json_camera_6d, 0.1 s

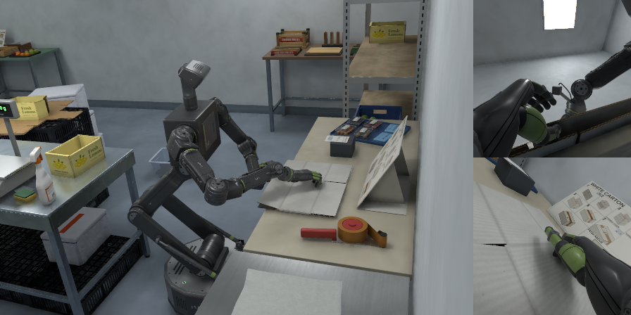R 329 141 2090, 44 76 48, 84 -54 8, 0, tips 64 96 80, 23 81 105, 5 87 111, -14 79 106, -31 68 91. L 164 82 2143, 50 21 -84, 23 90 36, 36, tips 9 -24 124, 21 -74 125, 4 -74 125, -13 -75 122, -28 -77 109. Base. Camera 1845, -9 -90 -42
{"right": {"position": [0.329, 0.141, 2.090], "rotation": [-0.323, -0.371, 0.871, 0.840, -0.535, 0.083], "gripper": 0.000, "thumb": [0.064, 0.096, 0.080], "index": [0.023, 0.081, 0.105], "middle": [0.005, 0.087, 0.111], "ring": [-0.014, 0.079, 0.106], "little": [-0.031, 0.068, 0.091]}, "left": {"position": [0.164, 0.082, 2.143], "rotation": [-0.833, 0.375, -0.407, 0.231, 0.904, 0.360], "gripper": 0.036, "thumb": [0.009, -0.024, 0.124], "index": [0.021, -0.074, 0.125], "middle": [0.004, -0.074, 0.125], "ring": [-0.013, -0.075, 0.122], "little": [-0.028, -0.077, 0.109]}, "base": [0.000, 0.000, 0.000]}

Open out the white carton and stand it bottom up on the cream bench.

{"right": {"position": [0.326, 0.156, 2.099], "rotation": [-0.327, -0.376, 0.867, 0.858, -0.503, 0.105], "gripper": 0.000, "thumb": [0.064, 0.096, 0.080], "index": [0.023, 0.081, 0.105], "middle": [0.006, 0.071, 0.110], "ring": [-0.014, 0.079, 0.106], "little": [-0.031, 0.068, 0.091]}, "left": {"position": [0.182, 0.080, 2.134], "rotation": [-0.848, 0.293, -0.442, 0.095, 0.904, 0.416], "gripper": 0.041, "thumb": [0.006, -0.018, 0.123], "index": [0.021, -0.075, 0.125], "middle": [0.004, -0.074, 0.125], "ring": [-0.013, -0.075, 0.122], "little": [-0.028, -0.077, 0.110]}, "base": [0.000, 0.000, 0.000]}
